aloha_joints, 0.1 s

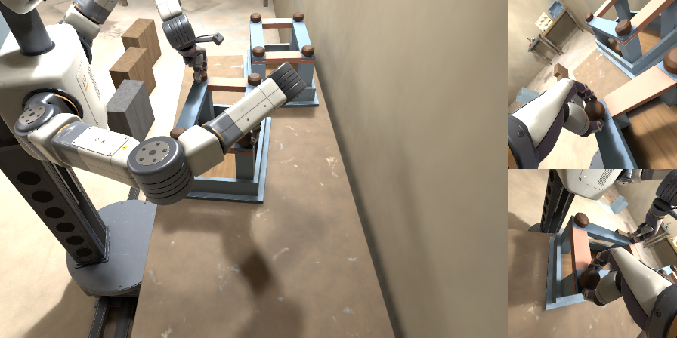R joints 101 46 -93 79 134 -99 -91, 517 -227 218, 0 0 -100, -63 78 0, 40, tips 15 21 124, 24 76 125, 6 76 125, -10 40 63, -21 39 57. L joints 133 14 -120 113 108 -96 153, 443 107 219, 0 0 -100, -31 -95 0, 40, tips 16 -20 124, 23 -74 125, 6 -75 125, -10 -40 64, -21 -39 57. Torso joints 549. Camera 380 -898 821, 16 67 -73, 97 -24 -1
[2.317, 0.253, -2.089, 1.968, 1.893, -1.675, 2.675, 0.41, 0.016, -0.020, 0.124, 0.023, -0.074, 0.125, 0.006, -0.075, 0.125, -0.010, -0.040, 0.064, -0.021, -0.039, 0.057, 1.766, 0.801, -1.630, 1.375, 2.339, -1.719, -1.586, 0.41, 0.015, 0.021, 0.124, 0.024, 0.076, 0.125, 0.006, 0.076, 0.125, -0.010, 0.040, 0.063, -0.021, 0.039, 0.057, 0.549]

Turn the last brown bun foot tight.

[2.338, 0.362, -2.059, 2.137, 1.663, -1.561, 2.391, 0.25, 0.016, -0.031, 0.122, 0.024, -0.069, 0.124, 0.006, -0.068, 0.124, -0.010, -0.040, 0.061, -0.020, -0.039, 0.054, 1.803, 0.938, -1.659, 1.538, 2.307, -1.445, -1.221, 0.25, 0.016, 0.029, 0.122, 0.023, 0.068, 0.125, 0.006, 0.069, 0.123, -0.010, 0.040, 0.061, -0.020, 0.039, 0.054, 0.549]
